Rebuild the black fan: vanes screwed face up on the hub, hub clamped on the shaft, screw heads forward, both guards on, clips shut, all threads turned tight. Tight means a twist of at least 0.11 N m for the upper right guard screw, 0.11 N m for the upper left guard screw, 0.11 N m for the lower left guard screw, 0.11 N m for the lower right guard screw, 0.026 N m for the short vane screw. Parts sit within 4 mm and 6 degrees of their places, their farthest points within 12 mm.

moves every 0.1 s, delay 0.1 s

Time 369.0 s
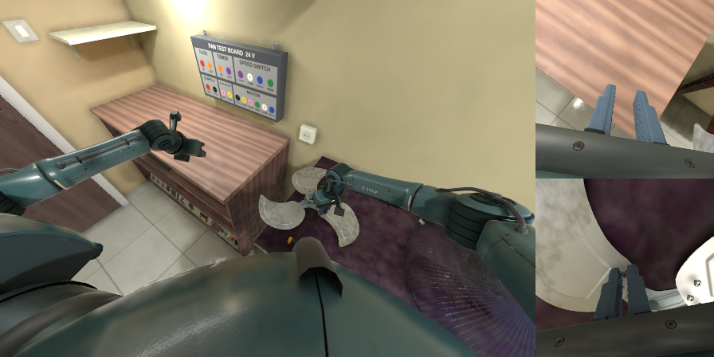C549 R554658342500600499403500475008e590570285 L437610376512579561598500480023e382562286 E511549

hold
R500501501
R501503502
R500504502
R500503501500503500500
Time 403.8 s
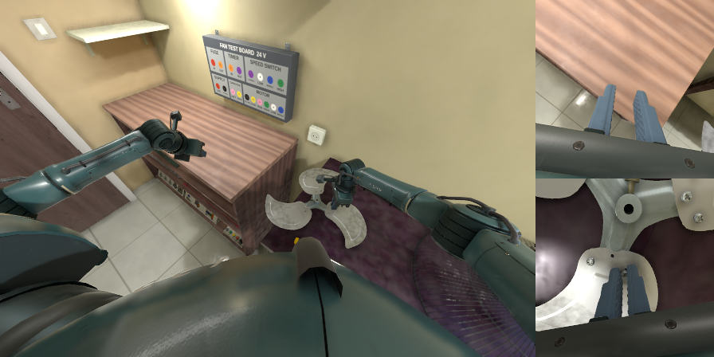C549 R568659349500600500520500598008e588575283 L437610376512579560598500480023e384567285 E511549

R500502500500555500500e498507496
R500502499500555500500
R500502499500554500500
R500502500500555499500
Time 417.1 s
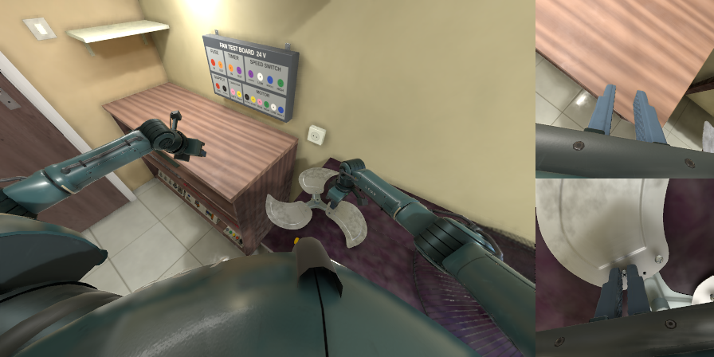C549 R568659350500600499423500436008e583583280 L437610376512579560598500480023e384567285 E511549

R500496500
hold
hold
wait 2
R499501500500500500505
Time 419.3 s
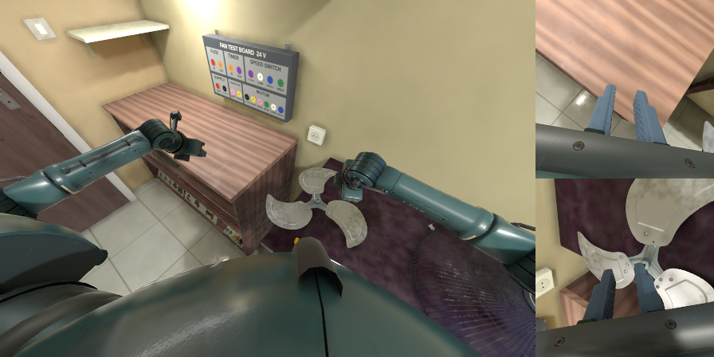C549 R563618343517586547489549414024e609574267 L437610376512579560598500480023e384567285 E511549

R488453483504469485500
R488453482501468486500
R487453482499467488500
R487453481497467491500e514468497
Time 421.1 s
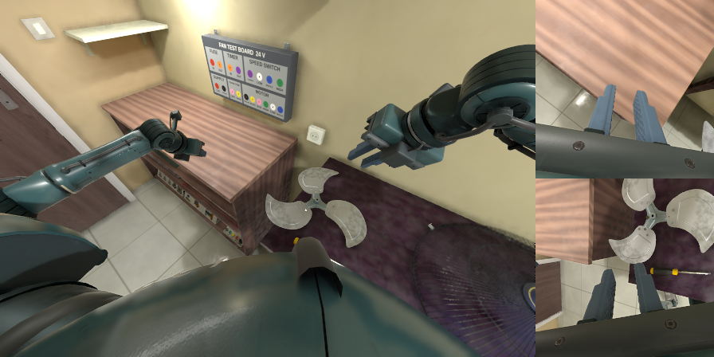C549 R549568322479586546587538469024e622546264 L437610376512579560598500480023e384567284 E511549

R501500500 B500493474
B499491467
B499489460
B499487453
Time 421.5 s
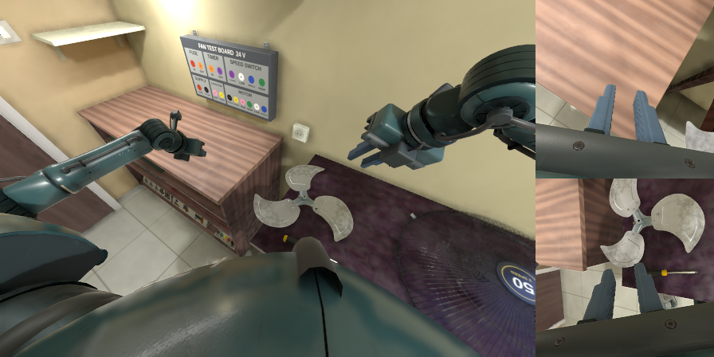C549 R549568322479586545587538469024e622546263 L437610376512579560598500480023e384567285 E511549

B499486447
B499484440
B499483435
B499482430
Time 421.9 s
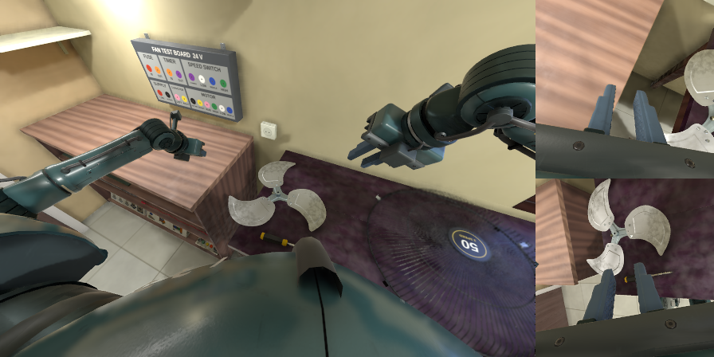C549 R549568322479586546587538469024e620546266 L437610376512579560598500480023e382567282 E511549

B498481427
B498479423
B498478419
B498478417
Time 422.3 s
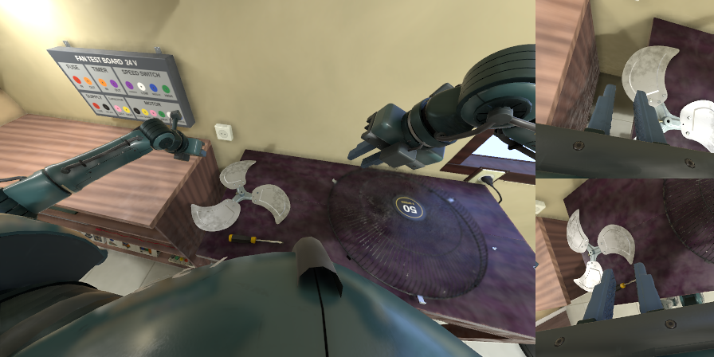C549 R549568322479586546587538469024e620546267 L437610376512579560598500480023e381567282 E511549

B498478415
B498478414
B498477414
B498477415
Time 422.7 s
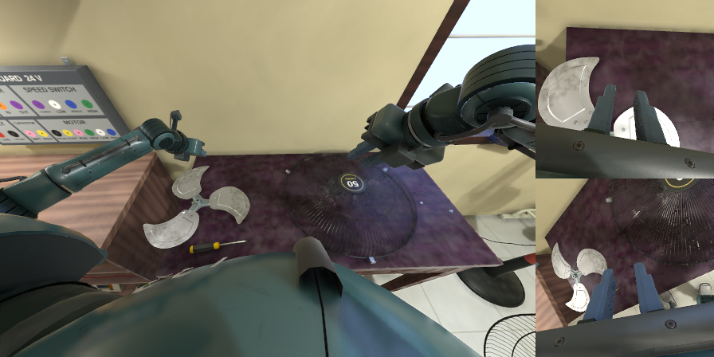C549 R549568322479586546587538469024e622546263 L437610376512579560598500480023e384567285 E511549

B498478416
B498478418
B498479420
B498480423
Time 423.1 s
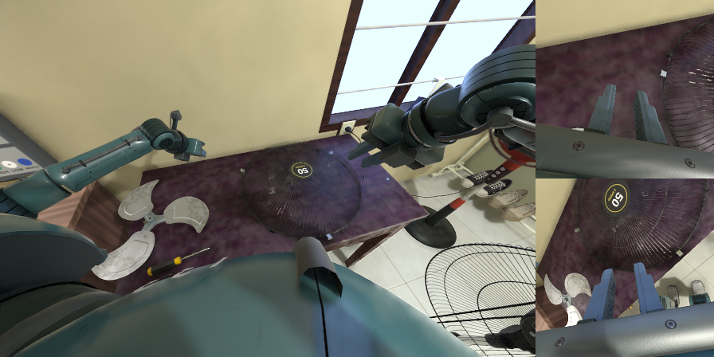C549 R549568322478586546587538469024e620546267 L437610376512579560598500480023e381567282 E511549

B498481426
B499482432
B499483437
B499484442
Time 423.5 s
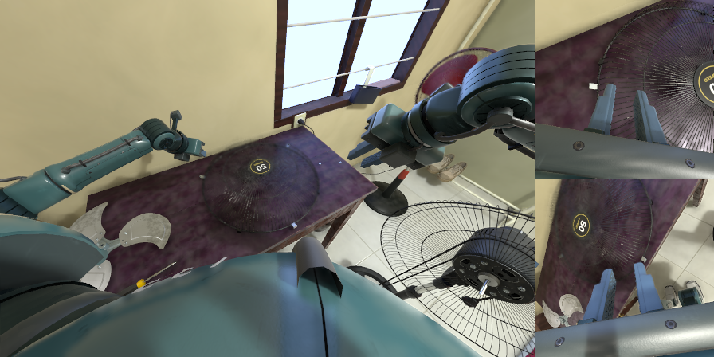C549 R549568322478586546587538469024e622546263 L437610376512579560598500480023e384567285 E511549

B499486448
B499488454
B499490462
B500492469
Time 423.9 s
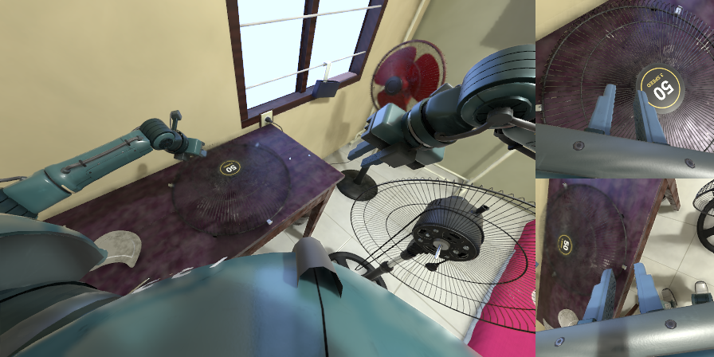C549 R549568322478586546587538469024e621546265 L437610376512579560598500480023e382567283 E511549

B500494476
B500495483
B500497491
B501500494
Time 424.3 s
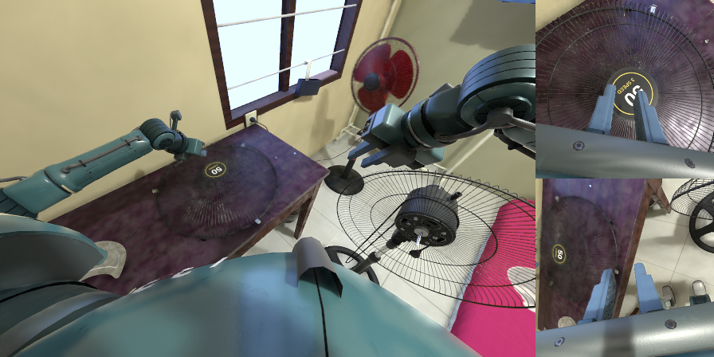C549 R549568322478586546587538469024e622546263 L437610376512579560598500480023e384567285 E511549

B504502488
B508503475
B512503461
B515504448
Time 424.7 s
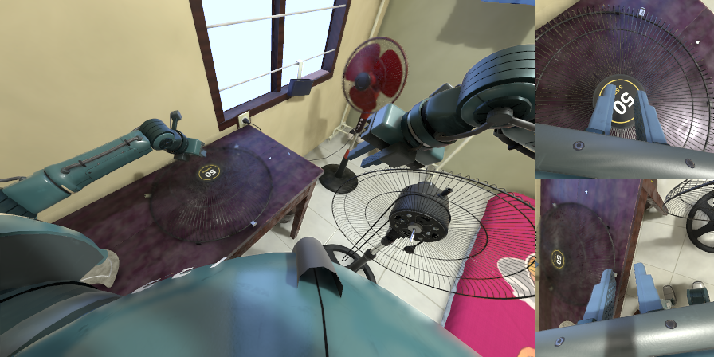C549 R549568322479586546587538469024e622546265 L437610377512579560598500480023e383567282 E512549

B518505439
B520506431
B522507426
B523507423
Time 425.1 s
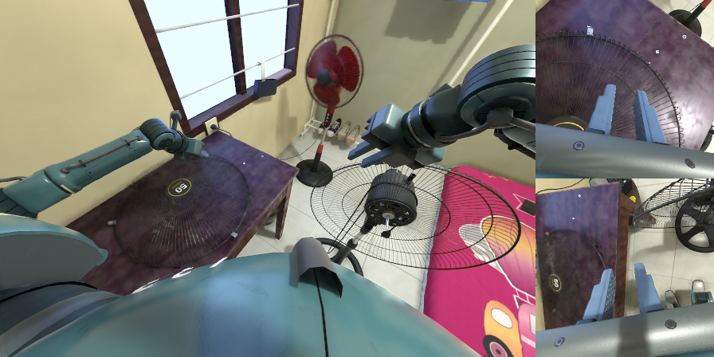C549 R549568322479586546587538469024e621546266 L437610376512579560598500480023e383567280 E511549

B523506424
B522506427
B520506432
B518505440
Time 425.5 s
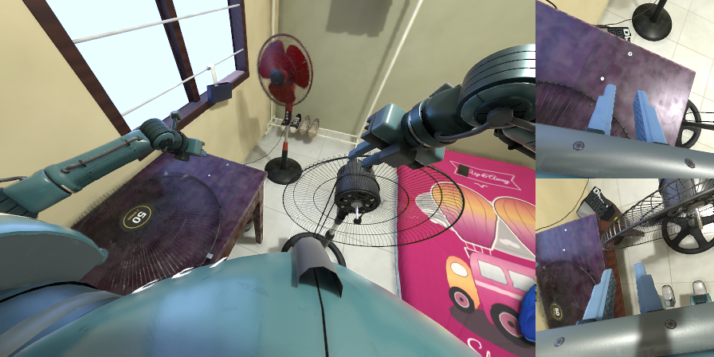C549 R549568322478586546587538469024e621546265 L437610376512579560598500480023e383567281 E511549

B515504451
B511503462
B507502475
B503501489
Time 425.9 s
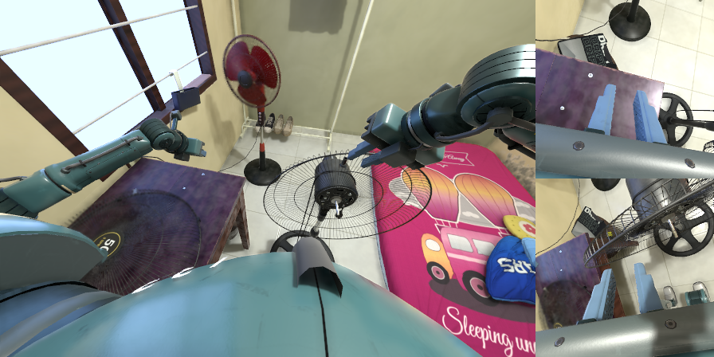C549 R549568322478586545587538469024e622546264 L437610376512579560598500480023e383567283 E511549

hold
hold
R499499500504492500500 L493507500500493500500 B500500499
R499499501508483499500 L486516500499485500500
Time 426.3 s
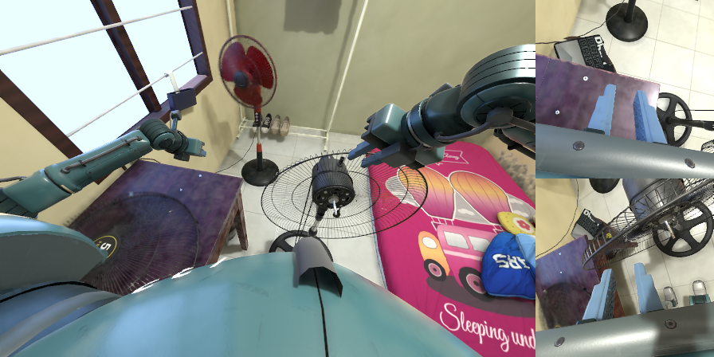C549 R549568322478586546587538470024e622546263 L437610377512579560598500481023e384567285 E511549

R498499500511475498500 L479525499499476501500
R497499500514469498500 L473531498499471501500
R496498500515466499500 L471533497499468501500
R497498500516465499500 L470533497498467501500
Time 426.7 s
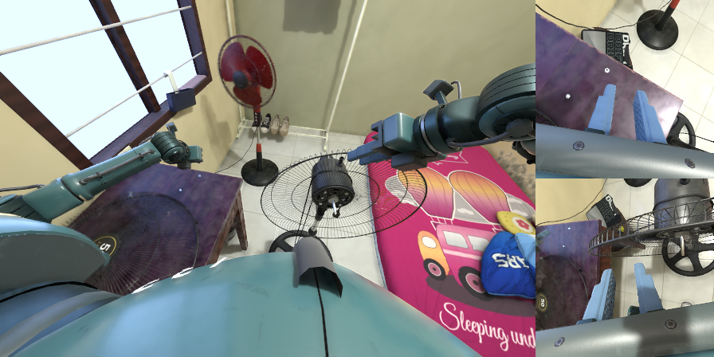C549 R547567322462579548592537512024e626548256 L427621376490580559599500517023e386571285 E511549

R497498499516465498500 L471533497498468501500
R497498498516465498500 L471533496499468501500
R496498498516466498500 L472532495500468501500
R497499498517466498500 L472532495500468501500
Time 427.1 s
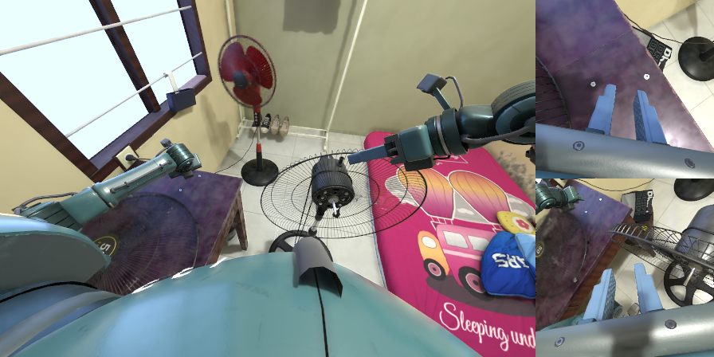C549 R546566321440570539573527563024e628551249 L415635375464581547580501560023e394580287 E511549

R498499497517465498500 L472531495502469503500
R499499496516466498500 L473530496504471504500
R498499497513471498500 L477527497504481504500
R499500498510478498500 L481522498502491502500
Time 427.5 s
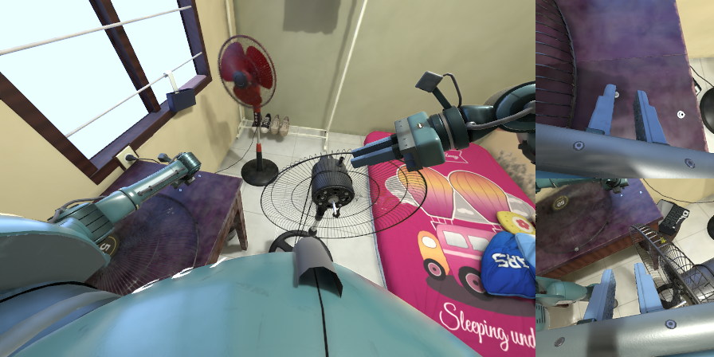C549 R545566320427565522534507594024e627555250 L403648374444578529547501588023e404586290 E511549

R499500498506488499500 L489513499
hold
L500500500
L500500500500500500500
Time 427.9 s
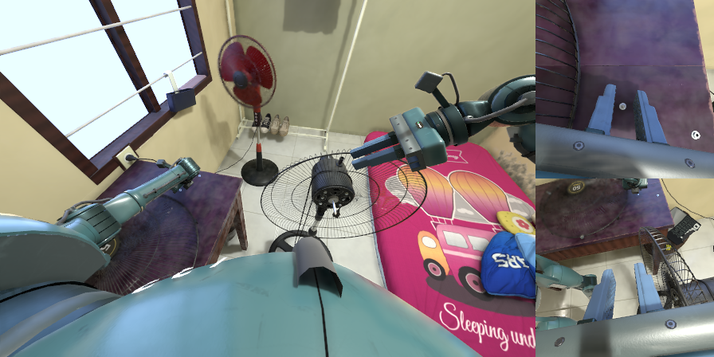C549 R545566319425564515520500598024e626557253 L399653373442577528544500590023e406588291 E511549

hold
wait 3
R500500501
hold
hold
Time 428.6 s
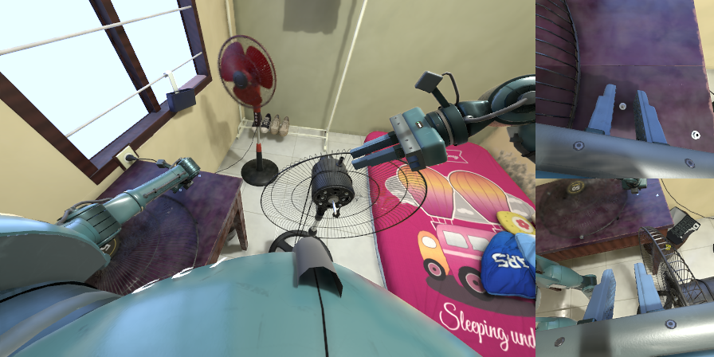C549 R545566320425564516520500598024e626557253 L399653373442577528543500590023e406588291 E511549

hold
L502504501
L503508501
L503510501
L501510501
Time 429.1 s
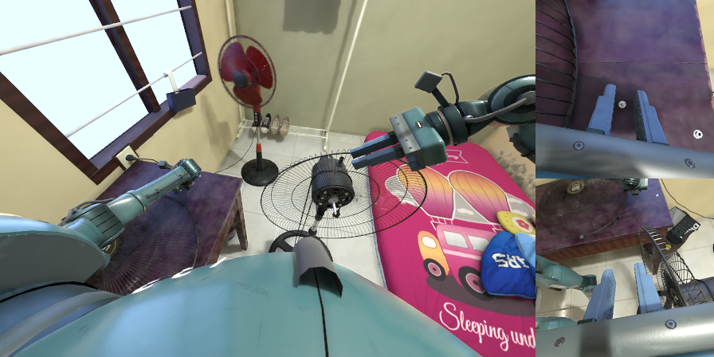C549 R545566320425564516520500598024e626557253 L400655374442577528543500590023e408589291 E511549

L500507500
hold
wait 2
L500501500
L500503500
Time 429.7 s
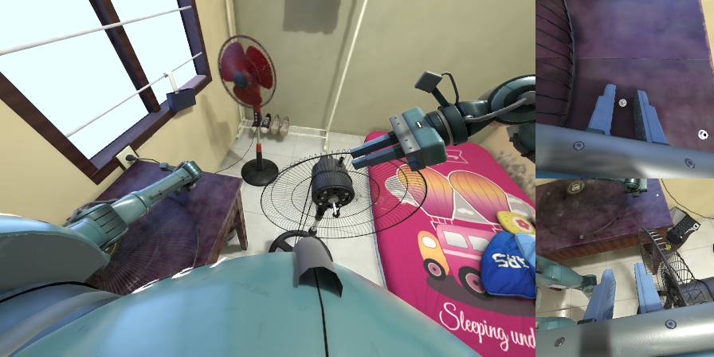C549 R545566320425564516520500598024e626557253 L400657374442577528543500590023e409589292 E511549

L501505500
L501506500
L500500500
hold
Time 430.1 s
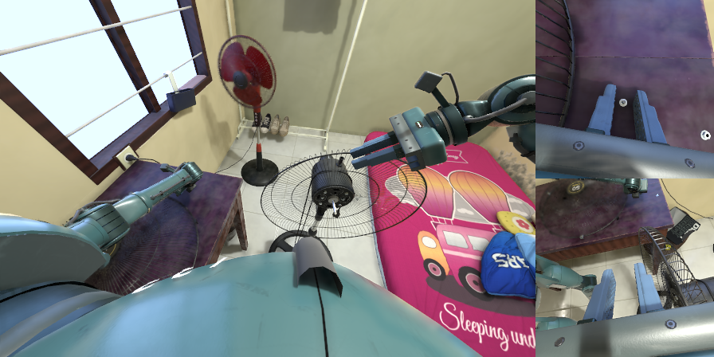C549 R545566320425564516520500598024e625557253 L400658374442577528543500590023e410590292 E511549

hold
hold
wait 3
L500498500
L500495501
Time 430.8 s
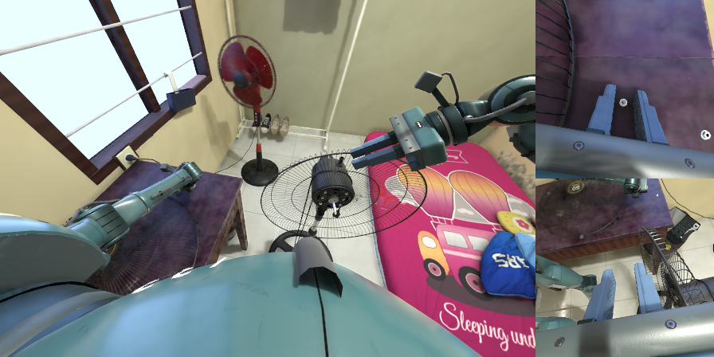C549 R545566320425564516520500598024e626557253 L400658374442577528543500590023e410590292 E511549

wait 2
L500500500
hold
L500500500500500501477
hold
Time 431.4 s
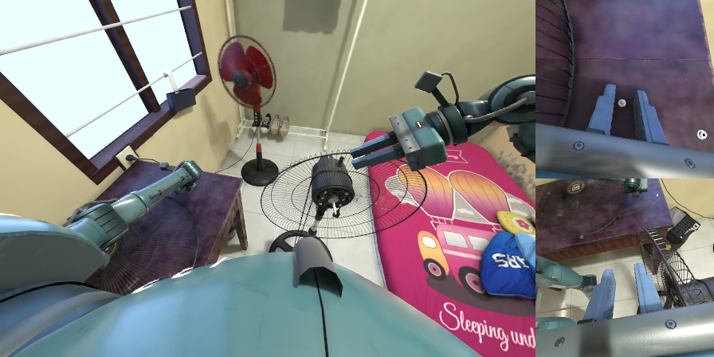C549 R545566320425564516520500598024e626557253 L400657374442577528543500590023e409589292 E511549

hold
hold
hold
hold
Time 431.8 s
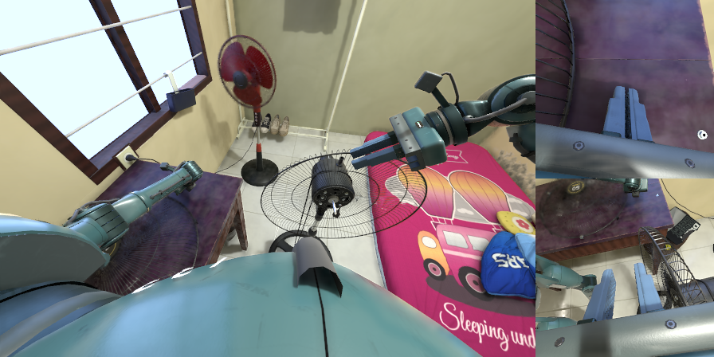C549 R545566320425564516520500598024e626557253 L400657374442576528543500590003e409589292 E511549

hold
hold
L501489500501500498500
L501478500503500495500
L502476502508500486500
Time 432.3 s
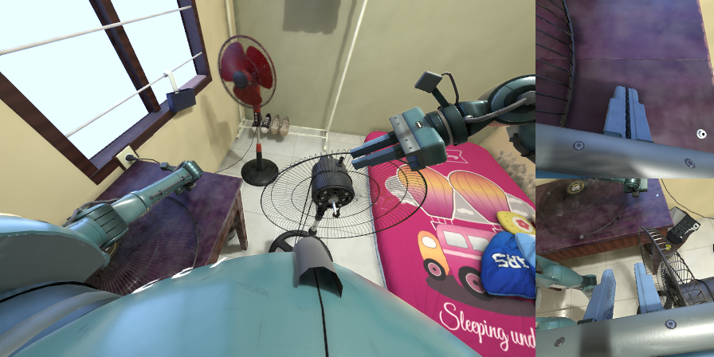C549 R545566320425564515520500598024e626557253 L400655374442577528544499590002e408589291 E511549

L505480503513500476500
L509480503515501470500
L513479502515503468500
L515477501513505468500
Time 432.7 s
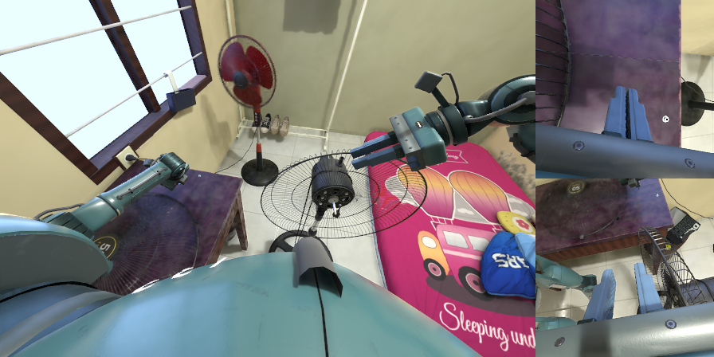C549 R545566320425564515520500598024e626557253 L403646374467585542540473587002e395585283 E511549

L516475501510507468500
L516473500506508468500
L516471498501510468500
L516470496495511469500
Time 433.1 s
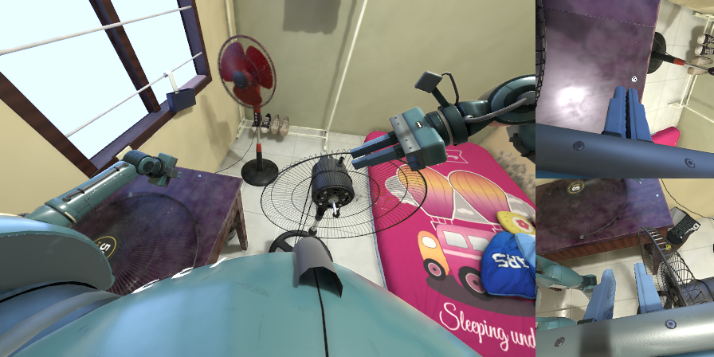C549 R545566320425564515520500598024e626557253 L409637375506584554530447579002e384578273 E511549

L518470495489512470500
L518471493482511473500
L518472491478511475500
L516472491475509478500
